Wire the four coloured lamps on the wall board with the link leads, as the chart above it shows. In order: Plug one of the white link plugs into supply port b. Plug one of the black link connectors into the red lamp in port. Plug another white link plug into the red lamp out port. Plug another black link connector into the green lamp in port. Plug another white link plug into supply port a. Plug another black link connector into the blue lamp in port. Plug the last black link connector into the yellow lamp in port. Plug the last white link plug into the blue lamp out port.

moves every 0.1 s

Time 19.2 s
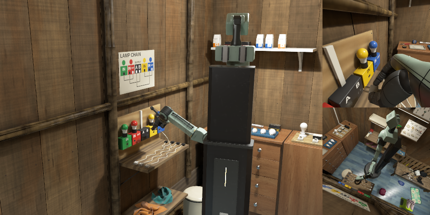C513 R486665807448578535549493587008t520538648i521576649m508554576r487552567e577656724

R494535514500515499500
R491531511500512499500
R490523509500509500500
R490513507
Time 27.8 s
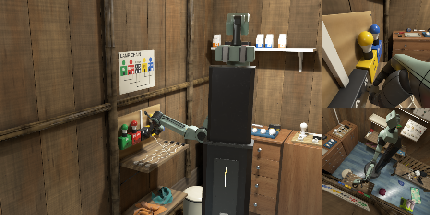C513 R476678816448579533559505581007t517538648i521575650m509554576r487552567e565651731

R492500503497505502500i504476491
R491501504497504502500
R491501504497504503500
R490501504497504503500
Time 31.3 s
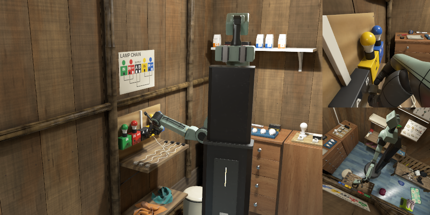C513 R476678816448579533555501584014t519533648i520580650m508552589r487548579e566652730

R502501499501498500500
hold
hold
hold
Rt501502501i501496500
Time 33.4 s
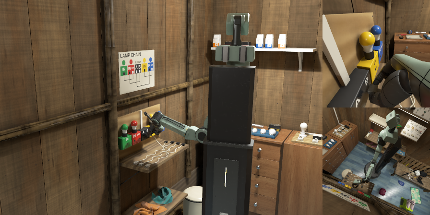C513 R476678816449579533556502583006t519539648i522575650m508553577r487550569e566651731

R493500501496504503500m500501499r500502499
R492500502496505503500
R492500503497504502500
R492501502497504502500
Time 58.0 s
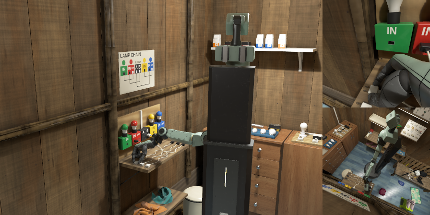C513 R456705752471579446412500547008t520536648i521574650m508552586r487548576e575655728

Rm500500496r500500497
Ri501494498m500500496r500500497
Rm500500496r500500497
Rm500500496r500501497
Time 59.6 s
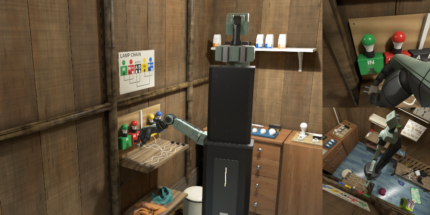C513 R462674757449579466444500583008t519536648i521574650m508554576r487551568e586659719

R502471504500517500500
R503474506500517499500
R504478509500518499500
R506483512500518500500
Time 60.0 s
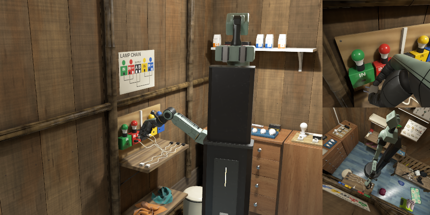C513 R464662761441579481469500595009t519536649i521574650m508554576r487551568e583659718

R507488514500518500500
R509493517500518500500
R510498520500518500500
R512504523500518499500
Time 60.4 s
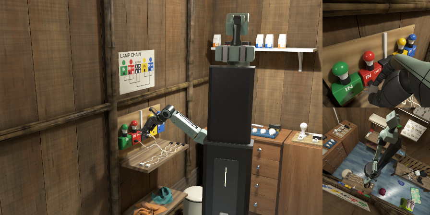C513 R468659769438578497496500600009t519536649i521574650m508554576r487551568e580658718

R512509525500518499500
R511511524500518499500
R508514522500518499500
R504517520500518500500
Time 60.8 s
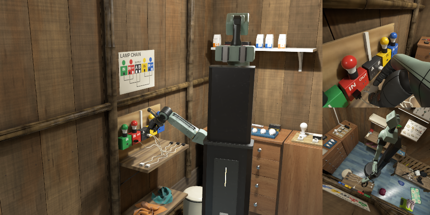C513 R473663780440579514523501597009t519536649i521574650m508554576r487551568e578657719

R500520517500518500500
R496522513500517499500
R493523509501515499500
R490520508501512500500
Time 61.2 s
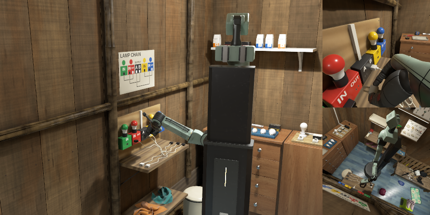C513 R471673787445579528546500589009t519536649i521574650m508554576r487551568e571655720

R489516508500508500500
R490509507
R493505505i502486496
Rt502513496i502487496
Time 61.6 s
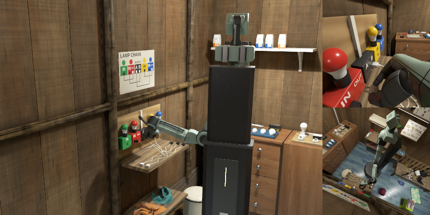C513 R468678790447579532553500585009t519536649i521574650m508554576r487551568e565653721

Rt501508498i501492498m500501499r500501499
R500499500t501507498i501493498
Rm500500501r499500500
R500500500500501500500r500499501
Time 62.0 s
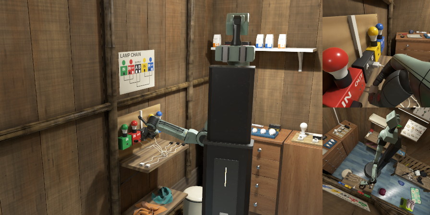C513 R467678790447579532552500585010t519536648i521574650m508554575r486552567e565653721

R498501501500502501500
R496501502501502503500
R496501502501502503500
hold
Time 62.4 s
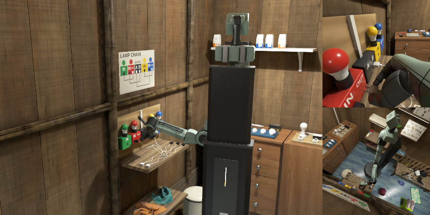C513 R466678791446577534555501584009t519536648i521575650m508554577r487551568e564652721

R498500501500501501500
R498500501
R498500501
R499499501
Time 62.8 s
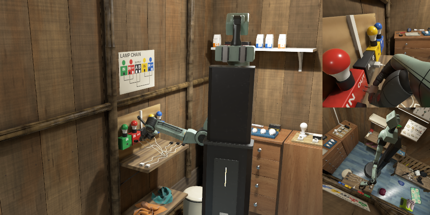C513 R465678792446576535556502583009t519536648i521575650m508554577r487551568e563652722

R499499500
R499499500
R500500500
R500502501
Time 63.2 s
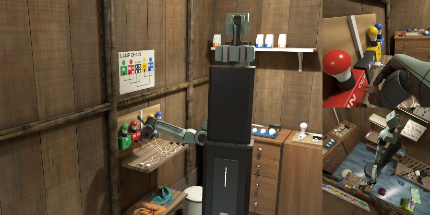C513 R465678792446576535556502583009t519536648i521575650m508554577r487551568e563652722

R499501502500500499500
R498498501499500497500
R498498501498500497500
R498498501498500497500
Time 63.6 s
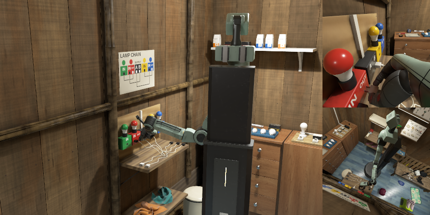C513 R464678792448578534556501583009t519536648i521575650m508554577r487551568e561651722

hold
hold
hold
hold
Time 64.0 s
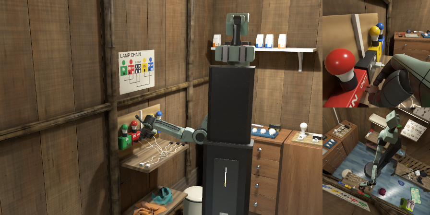C513 R464678792449580533556501583009t519536648i521575650m508554577r487551568e560650723

R498500501499501501500
R495500502498503501500t501510498i502489497
R493500503497504502500t501512497i502487496
R492501503497505502500t502514496i502485495m500500499
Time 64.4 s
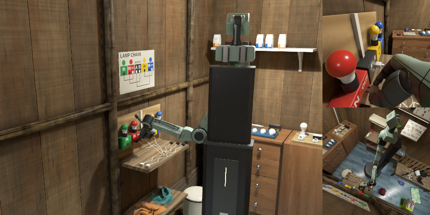C513 R463678793449580533559504581009t518537648i521575650m508554577r487551568e557649724

R491501504497505502500t503516495i503482494
R491501504496505502500t504518495i503480494
R491501504497504503500t506520494i504477492
R490502504497504503500t507522493i504475491r500501499
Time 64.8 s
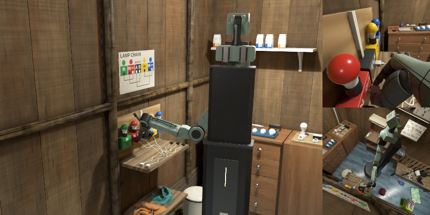C513 R461678794450580534565509575007t515539647i521575650m508554576r487551568e553646725

R490502505497504502500
R490502505497504502500t507521493
R491502503497504502500
R494502501498503502500
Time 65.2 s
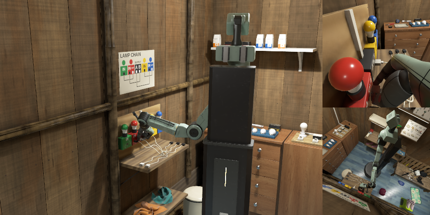C513 R460678795450580534570514570006t513540647i521575650m508554576r487552567e550644727

R497501500501497500500
R501501499505491497500
R502500498506489496500
R503500498505491497500
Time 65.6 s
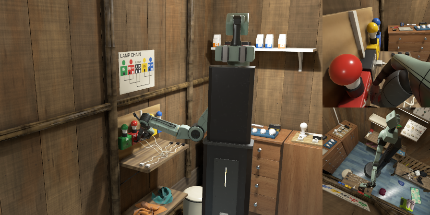C513 R460678794449580533563508577007t516539647i521575650m508554576r487552567e554646725

R502500498503495498500
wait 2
Rt502517495i503481494
Rt501506499i501493499
Rt500499500i500501500
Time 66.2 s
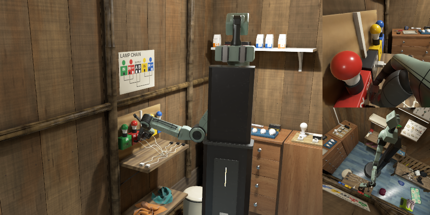C513 R461678794449580533560505580008t517538648i521576651m508554576r487552567e555647725

hold
Ri500500499
Rt500499500i500500499
Rt500497500i499502500
hold
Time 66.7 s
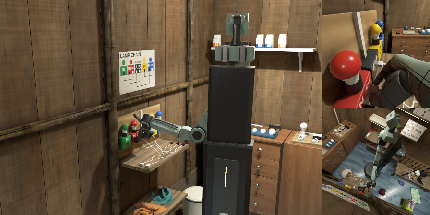C513 R461678794449580533560505580012t517535648i520579650m508554576r487552567e556648724

Rt500498500
Rt501500500m500500502r500499503
Rt501500500m500496505r500498506
Rt501499501m500499508r500499506
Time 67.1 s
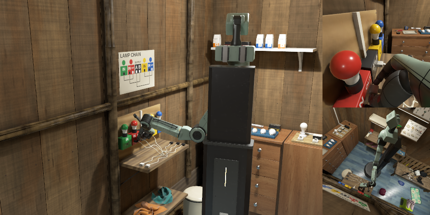C513 R461678794449580533560505580013t518534648i520580651m508551579r487550571e556648724

Rt501499501m500500505r500499507
R501498499m500500504r500499506
R506493496m500500503r500498505
R511488494r500499503
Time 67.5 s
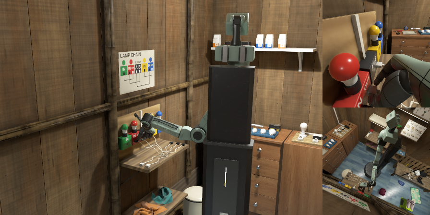C513 R463676793449580533560505580014t519533649i520580651m508551585r487549578e557648724

R518485495501497497500m500500503
R523486497502494494500m500500503r500500501
R525490502503491491500
R525493506504488488500m500501502
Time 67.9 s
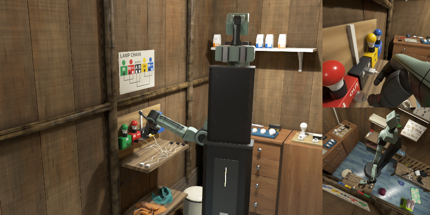C513 R471671792453583531553498585014t519533649i520580651m508551587r487549579e564652723

R524495509504487487500t501500500m499501502
R523496511504488488500
R522497512504488488500
R520498514504488487500
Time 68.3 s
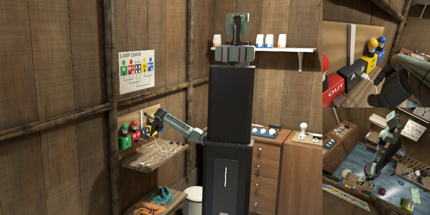C513 R483669797466590528531483594014t520533649i520580651m508552589r487549580e572655723

R518499516504488487500
R518500518504488488500
R517501519504487488500
R515501520504487488500
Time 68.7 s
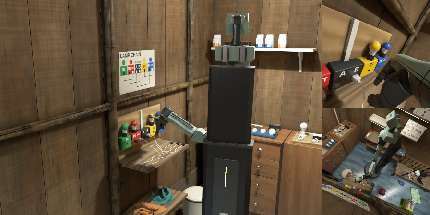C513 R491670806478594528508474596014t520533649i520580651m508552589r487549580e577656724

R515501521504488488500
R514502522504488488500
R514503522504488488500
R514503522504488488500
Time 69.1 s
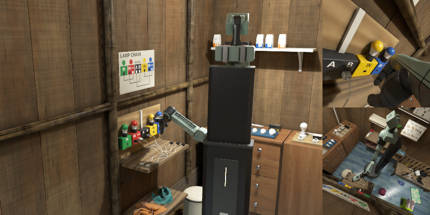C513 R497671814489595530487469594014t520533649i520580651m508552589r487549580e579657726

R514502522504487488500
R514502522504487487500
R514503522504488487500
R513504522504488488500
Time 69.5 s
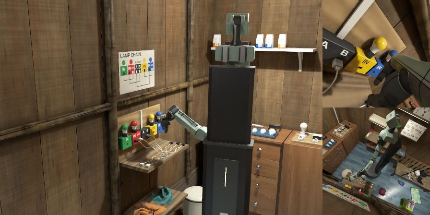C513 R504672826503594535460469587014t520533649i520580651m508552589r487549580e581657729

R513505521504487488500
R513506520504487488500
R512508519504488488500
R511510519504488488500
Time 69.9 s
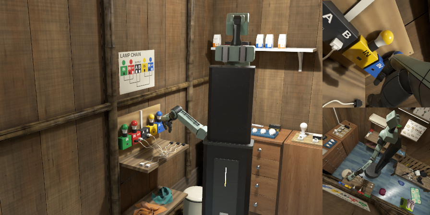C513 R510675835513590542439474575014t520533649i520580651m508552589r487549580e582656732

R509512518504487488500
R509515516504487488500
R508518515504487488500
R506520513504487488500
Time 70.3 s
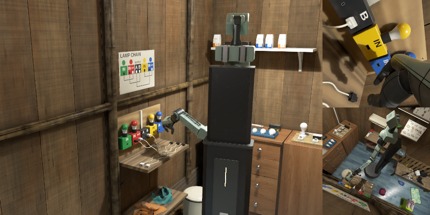C513 R514682842521584550421483560014t520533649i520580651m508552589r487549580e583656735

R505522512504488488500
R504523511504488488500
R504521510503489490500
R504518508503491492500
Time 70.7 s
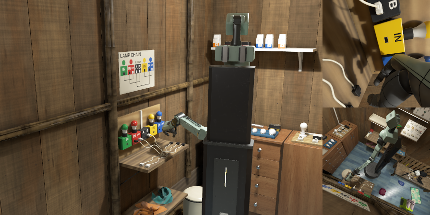C513 R516691848525577559411495544014t520533649i520580651m508552589r487549580e584655737

R503513506502493493500
R502510504501495495500
R501505502501497498500
hold
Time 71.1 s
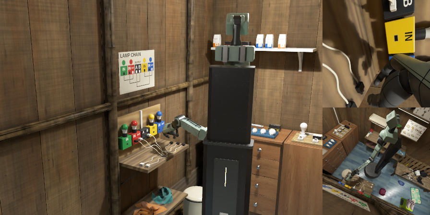C513 R516695849526574562408500538014t520533649i520580651m508552589r487549580e584655738

hold
R499508498
R498517496500501500500
R498521495
